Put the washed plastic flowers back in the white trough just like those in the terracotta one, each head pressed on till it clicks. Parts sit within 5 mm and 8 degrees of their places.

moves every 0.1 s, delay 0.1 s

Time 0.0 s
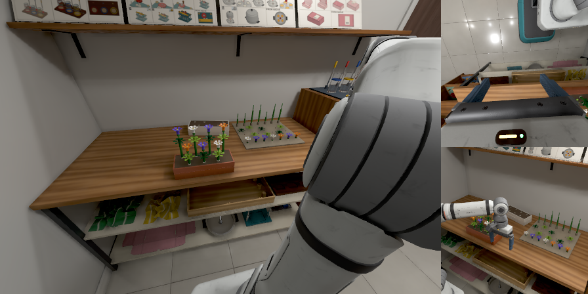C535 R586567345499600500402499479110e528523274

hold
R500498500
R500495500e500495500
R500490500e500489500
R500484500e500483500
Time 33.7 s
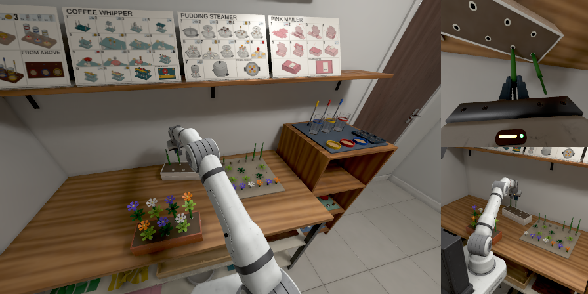C535 R422651451476586544412500453010e480577346

R500506500
R500505500
R501504499
R500503499
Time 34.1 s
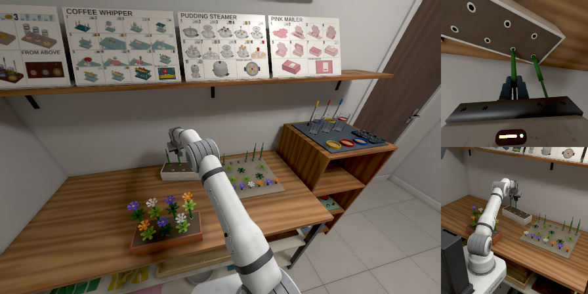C535 R422653451477587544412500453010e480578347

R500502500
R500502500500500500500
hold
hold
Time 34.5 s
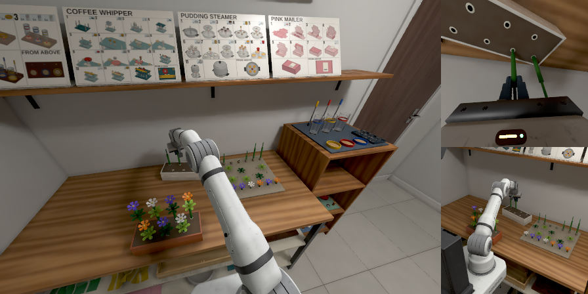C535 R422654451476586544412500453010e480578347

hold
hold
R501502500
R501506500
R500510500
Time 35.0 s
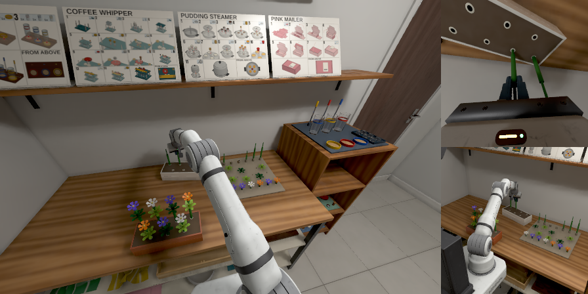C535 R422655451476586545412500453010e480578347

R500512500
R500511499
R501507499500500500516
R500503500
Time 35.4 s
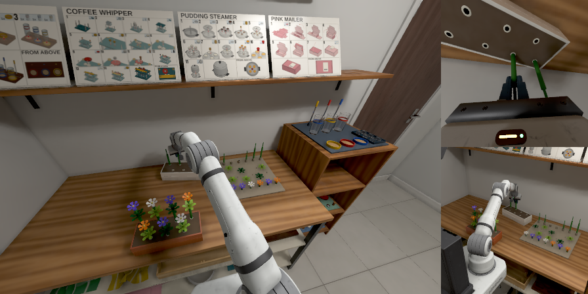C535 R422659451476586545412500453010e480579348

R500501500
hold
hold
hold
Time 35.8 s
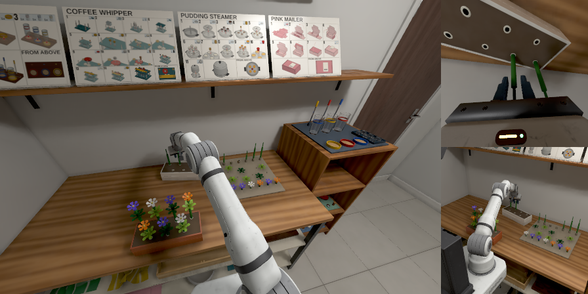C535 R422660451476586545412500453026e479580348

hold
hold
hold
R503494495
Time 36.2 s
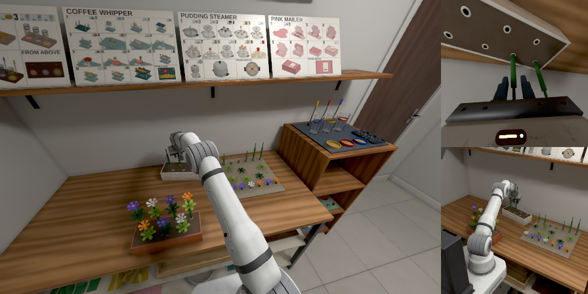C535 R422660451476586545412500453026e479580348

R506486490
R512474481
R520467475500501500500
R532468473500502500500
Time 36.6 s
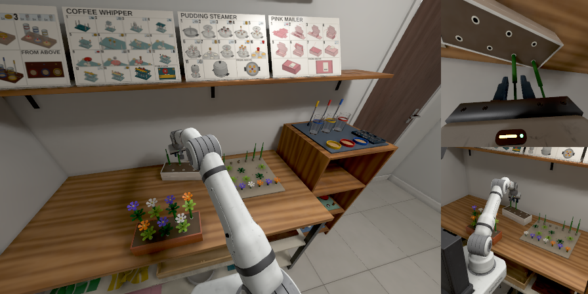C535 R426653446476586545412500453026e482572344

R542475475500503500500
R551489481499504500500
R555499488499505500500
R558506496499505499500
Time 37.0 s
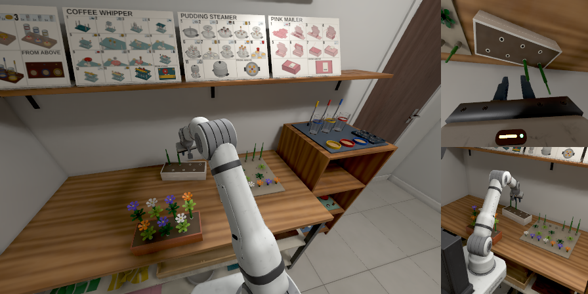C535 R444645437478586546410500457026e492554335

R559507501500505499500
R559508504500506500500
R558507506500506500500
R558507508499506499500
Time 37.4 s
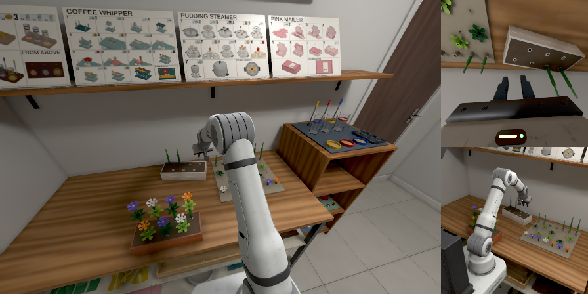C535 R465647437481586547407500463026e502549333

R558507509499506499500
R557507511500507500500
R557508512500507500500
R557508512500507499500
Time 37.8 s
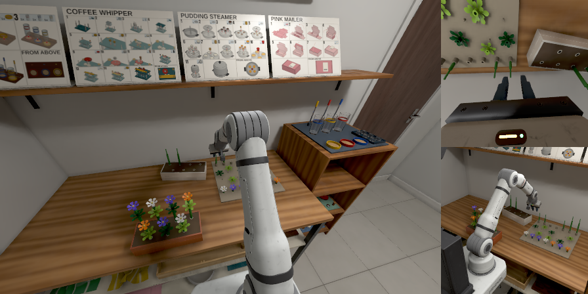C535 R492650441486586549404500473026e512549335

R557508513500507499500
R557507514500506499500
R557507515500506500500
R557507515500506500500
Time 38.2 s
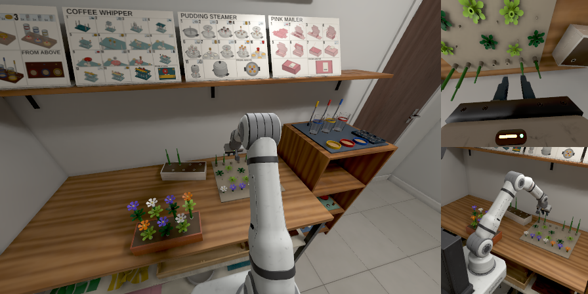C535 R516654447491587549402500482026e521551339

R556507516500506500500
R555508518500505499500
R555509520500505499500
R553510523500505500500
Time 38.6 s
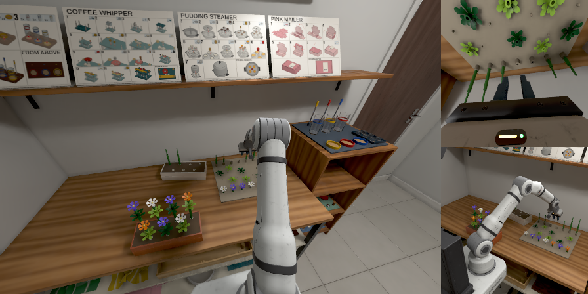C535 R539657454495587550401500490026e532557345

R550511525500504500500
R540512528500503499500
R528511529
R514508523501501500500
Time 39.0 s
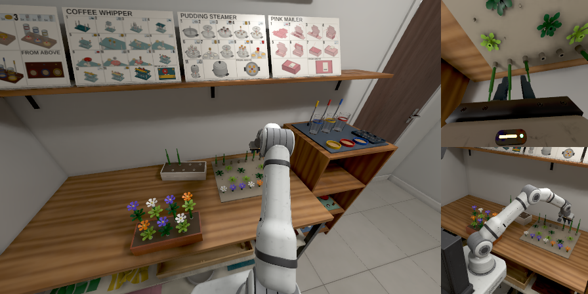C535 R558662465498587549400501495026e541569352

R506505514501501500500
R501502507
R500501504
hold
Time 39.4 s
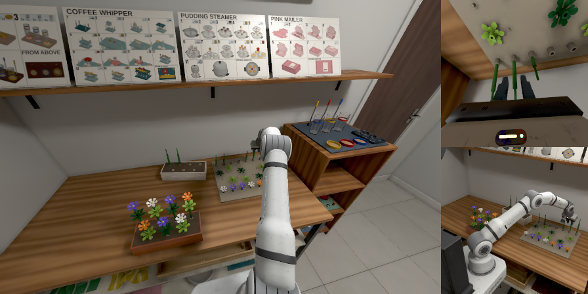C535 R561664471498587550400501496026e543578357

R500500500
hold
hold
R500502502
R500504506
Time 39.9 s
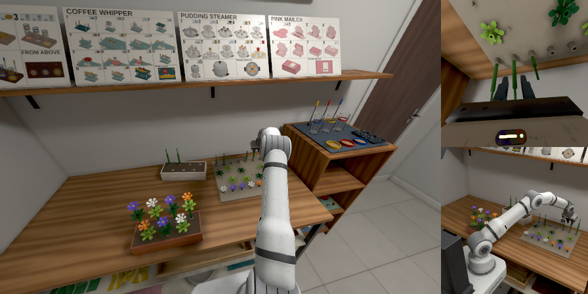C535 R561664471498587550400501496026e543578357

R500506511
R500507515
R500506516
R500504514
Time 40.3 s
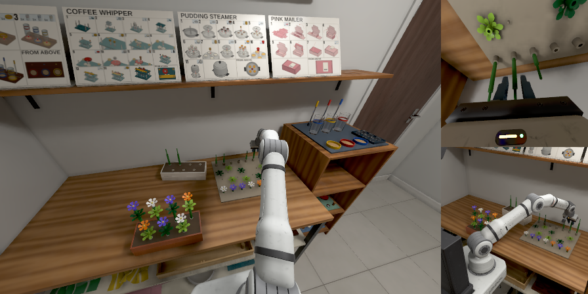C535 R561667476498587550400501496026e543584360

R500502510
R499501506
R499500503
R500500501
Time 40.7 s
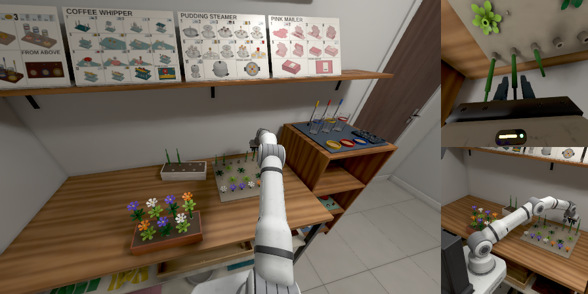C535 R561668480498587550400501496026e543591363

hold
R500500500500500501474
hold
R500499500500500500500
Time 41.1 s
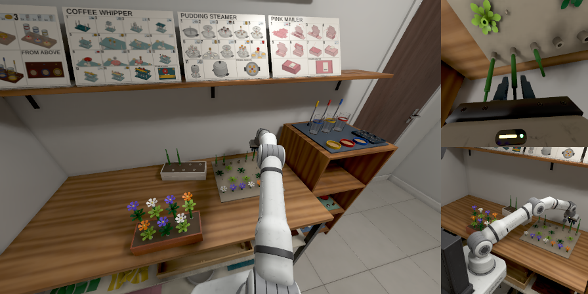C535 R561668480498587550400500496026e543592363

hold
hold
hold
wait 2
R500492500
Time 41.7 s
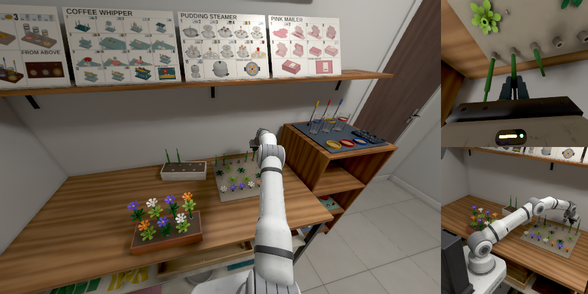C535 R561668480498587550400500496011e543592363

R500483499
R499467498
R495458496
R485458490500499500500
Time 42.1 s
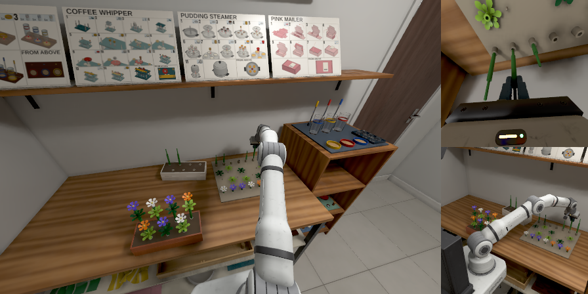C535 R560658479498587550400500496011e543589362

R473467482500498500500
R461479476500497500500
R453489473499497500500
R448495475499496500500
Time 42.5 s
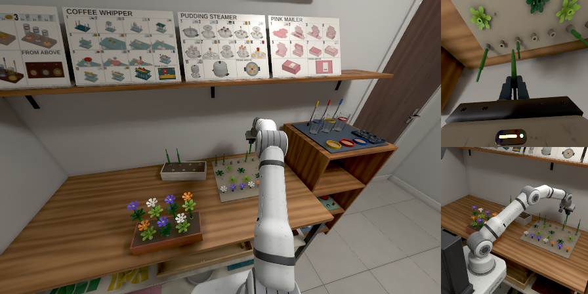C535 R548647472497586550400500493011e538573355

R446495479500495500500
R445495482500495500500
R444495484499495500500
R443495486499495500500
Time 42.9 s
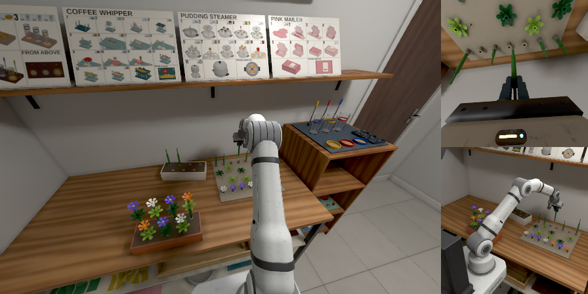C535 R525645463494587550401501486011e527561348

R443496488500495501500
R443495489500495501500
R442495490500495500500
R442495491500494500500
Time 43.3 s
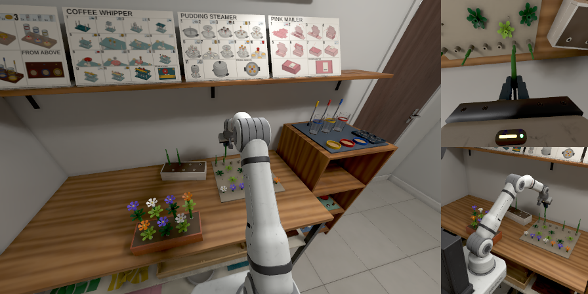C535 R501643458490587549402500479011e517557344

R442495492500494500500
R443494493500495501500
R442495493500496501500
R442496493500496500500
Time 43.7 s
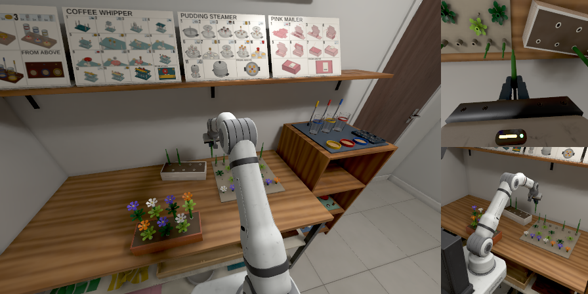C535 R477641455486587548404500472011e507557342

R442498494500495500500
R442502494500496500500
R445507494500497500500
R454515495500498501500
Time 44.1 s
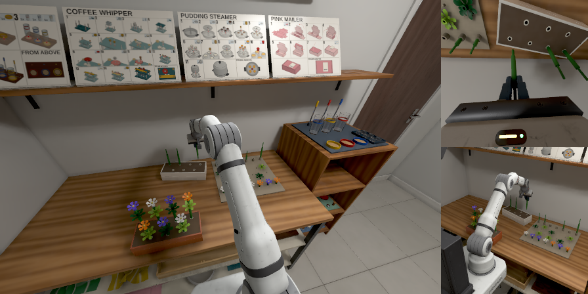C535 R453641453484587547406501467011e496561342

R466520497500498501500
R481519499
R492512499
R499507499
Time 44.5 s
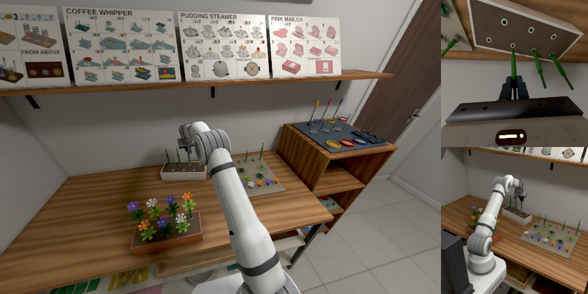C535 R440648451483587546406500465011e489567344

R501504499
hold
R501501500
hold
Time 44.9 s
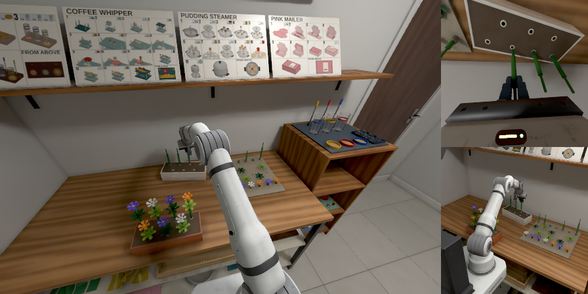C535 R440650451482587546406500465011e488568345

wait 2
R500500500
R500502500
R500504500
R501504500
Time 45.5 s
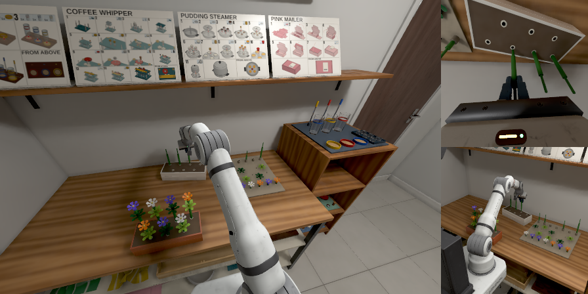C535 R441650451482587546406500465011e488568345

R501504500
R501505500
R500505500
R500505500
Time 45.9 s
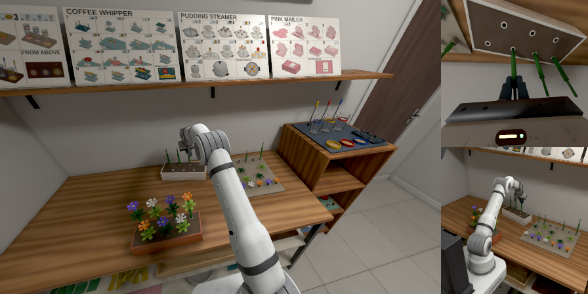C535 R441652452482587546406500465011e488569345

R500504499
R500504499
hold
R500501500
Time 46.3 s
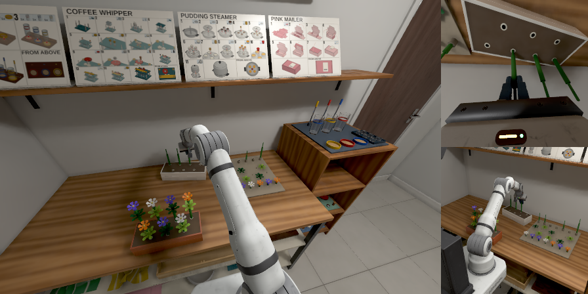C535 R441654451482587546406500465011e488569346

hold
hold
R500502500
R500506500
R500510500
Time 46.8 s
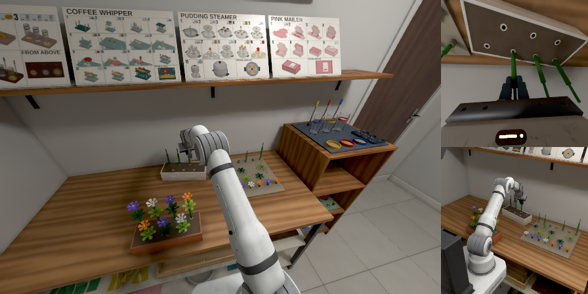C535 R441655452482587546406500465011e488570346

R501512500
R501510500
R500508500500500500515
hold
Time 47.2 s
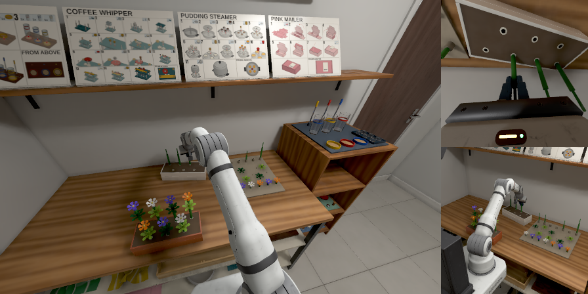C535 R441660451482587546406500465011e487571347

hold
R500500500
hold
hold
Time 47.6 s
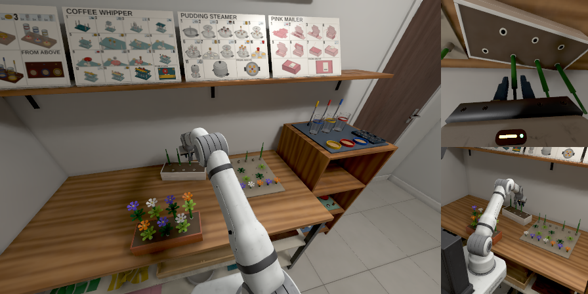C535 R441660451482587546406500465026e487572347

hold
R502494495
R505486490
R510474481
